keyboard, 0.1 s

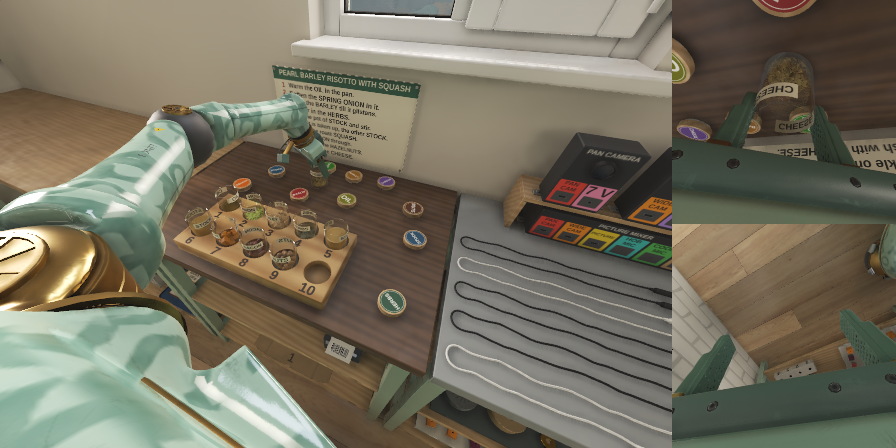R 422 583 -519, 1 100 0, -77 1 64, 110. L -52 435 677, 30 92 24, -60 -1 80, 55. Base. Head 40 45. Camera 1311, 0 71 71, 100 0 0

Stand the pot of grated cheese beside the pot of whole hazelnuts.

L> x15
